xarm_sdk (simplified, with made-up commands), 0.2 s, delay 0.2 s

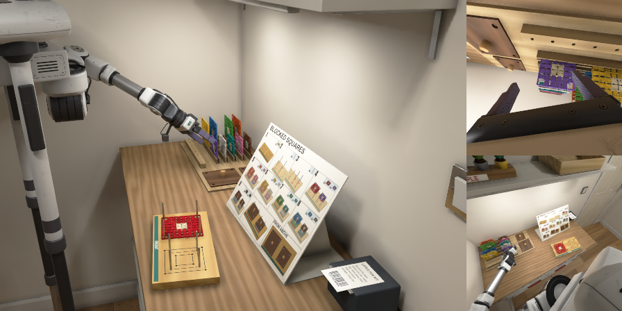R 728 28 99, 68 -28 -67, 8 95 -31, 104. Base. Camera -34 -1385 702, 49 78 -38, 85 -53 0
arm.set_servo_cartesian([727.7, 28.1, 99.1, -155.1, 41.9, -167.7])
arm.set_gripper_position(803)
base.move(0.0, 0.0, 0.0)

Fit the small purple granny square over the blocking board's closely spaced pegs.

arm.set_servo_cartesian([743.2, 51.0, 108.4, -178.4, 53.7, -192.7])
base.move(-0.3, 0.0, 0.0)
